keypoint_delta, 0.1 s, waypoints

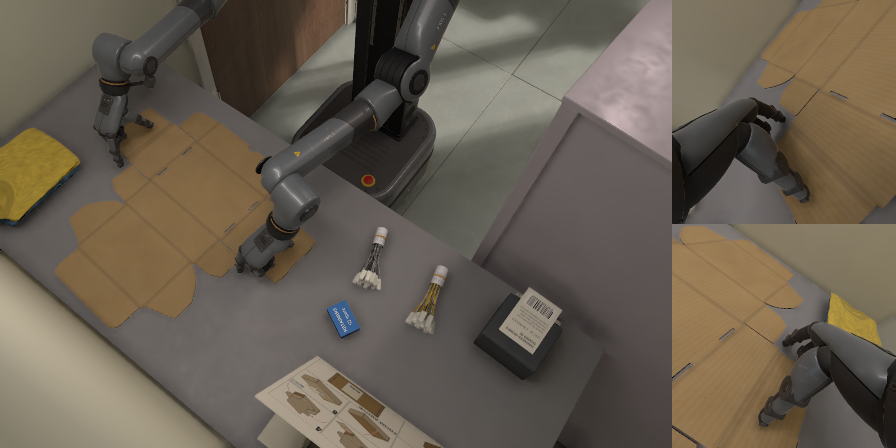R -470 1129 778, 19 98 1, -57 12 -81, 71, tips 17 -13 122, 29 105 124, 6 44 75, -13 40 67. L -137 1127 480, 10 99 7, 83 -12 54, 71, tips 17 13 122, 29 -105 123, 6 -44 75, -13 -40 67. Base. Camera 1146, 1 89 45, 100 -1 0

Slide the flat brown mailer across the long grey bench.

R499506500500499497504499505t500500500i500501500m500500500r500500500 L500504500504499503497499498t500500500i500500500m500500500r500500500 B500500500
